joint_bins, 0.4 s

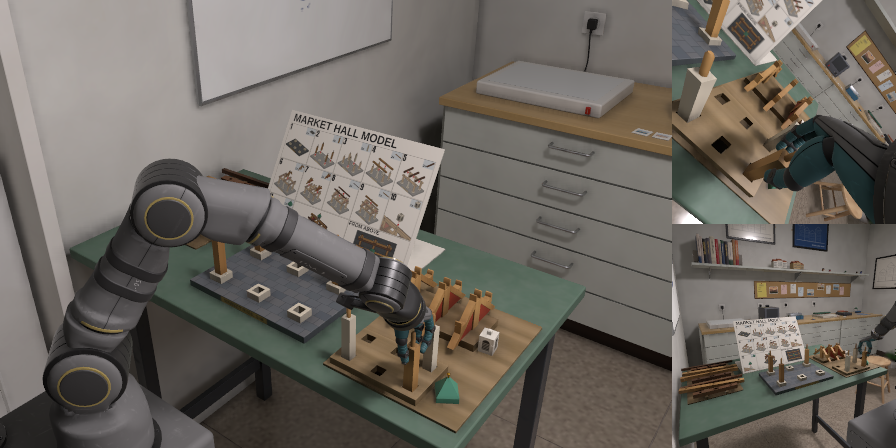R joints 42 23 0 102 45 34 -76, 466 -260 94, -1 0 -100, 100 0 -1, 27, tips 12 19 105, 18 59 105, 4 59 106. Torso joints 507. Base. Camera -295 -701 803, 69 54 -48, 62 -79 0

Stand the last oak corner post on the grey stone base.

130 128 129 128 131 129 125 37 128 133 128 128 123 128 128 122 128 128 128 128 128
